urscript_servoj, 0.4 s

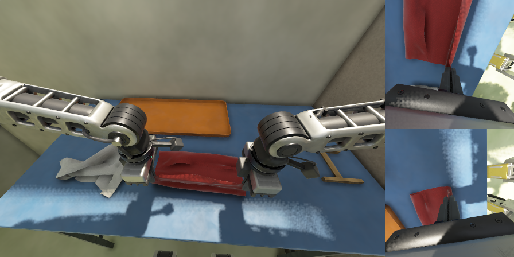R joints 93 45 -107 135 79 -78 2, 296 -136 79, 2 0 -100, -100 2 -2, 2. L joints 95 43 -109 132 -99 75 -1, 308 130 78, 2 -1 -100, -100 1 -2, 2. Torso joints 391. Base. Camera 121 3 466, 70 3 -71, 4 -100 0
servoj([1.6196, 0.7797, -1.8650, 2.3522, 1.3866, -1.3586, 0.0341]) # right
rq_move(251) # right
servoj([1.6628, 0.7429, -1.9052, 2.3004, -1.7246, 1.3166, -0.0133]) # left
rq_move(250) # left
set_torso([0.391])
set_base([0.000, 0.000, 0.0000])

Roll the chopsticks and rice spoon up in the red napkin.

servoj([1.6893, 0.7267, -1.8016, 2.0470, 1.5574, -1.3858, -0.2418]) # right
rq_move(254) # right
servoj([1.7079, 0.6963, -1.8256, 2.0249, -1.5685, 1.3652, -0.2641]) # left
rq_move(255) # left
set_torso([0.392])
